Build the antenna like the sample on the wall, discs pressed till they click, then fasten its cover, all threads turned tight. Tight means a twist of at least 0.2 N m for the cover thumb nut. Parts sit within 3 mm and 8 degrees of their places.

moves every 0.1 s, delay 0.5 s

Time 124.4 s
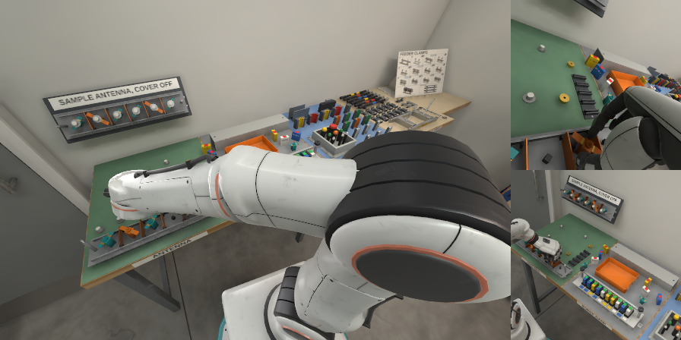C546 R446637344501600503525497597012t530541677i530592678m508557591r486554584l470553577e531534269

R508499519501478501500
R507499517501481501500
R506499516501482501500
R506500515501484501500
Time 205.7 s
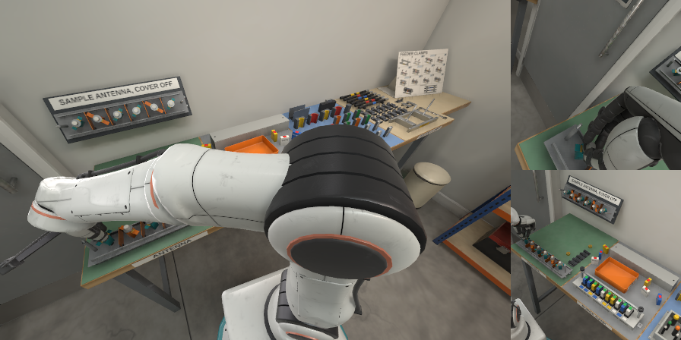C546 R388629316494600504418493557008t521551677i534581678m509581678r486561580l469559572e518534274

R526500558502504501500t500482500i500517500m500517500r500500503
R526500558502505501500t500482500i499517500m500517500r500500503l500500503
R527500558503505501500t500487500i499513500m500513500r500500503
R528499558503505501500i500507500r500500503l501501502
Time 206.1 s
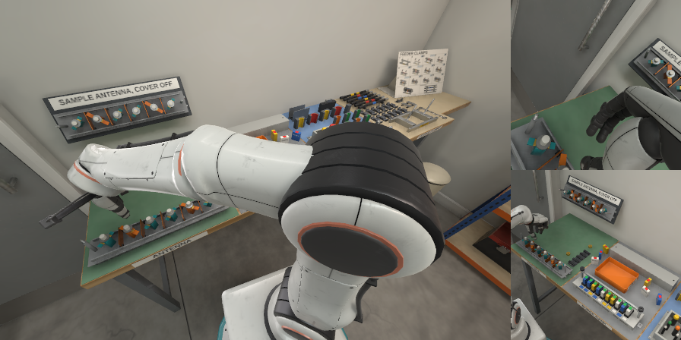C546 R398627339493600505422491562045t521534677i534600678m509600678r486558587l469556579e520534275

R530500557502505501500
R531500555502505501500r500499502l500501501
R533500555503505501500
R534499554503505501500
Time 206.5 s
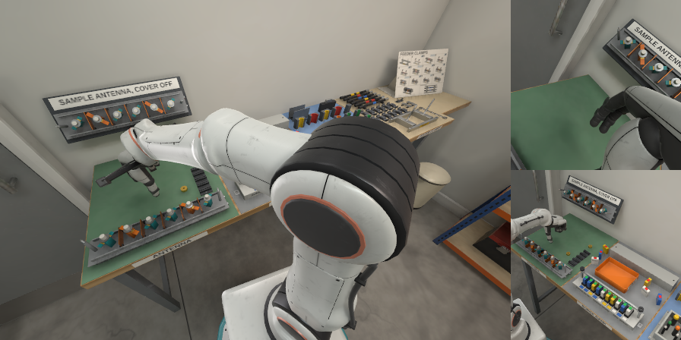C546 R407627361491599506426489566085t521513677i534620678m509620678r486558590l470554582e519534278

R536499552503505501500
R538499551503505501500
R539500549503505501500
R540500548502506501500
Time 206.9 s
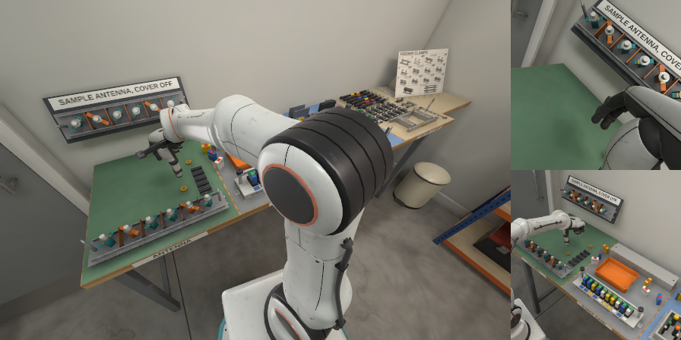C546 R420627386490599509431487571100t521506677i534627678m509627678r486557593l470555584e516536284

R541500547502506501500
R543499545503505501500
R544499543503505501500
R546499543503505501500
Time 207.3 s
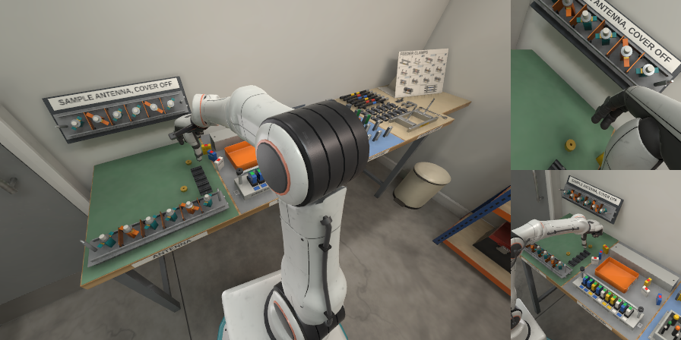C546 R437627412489599513437483575100t521506677i534627678m509627678r486557594l469556585e515538296

R546499542503505501500
R546499541503506501500
R546499541503506501500
R546501541502505501500
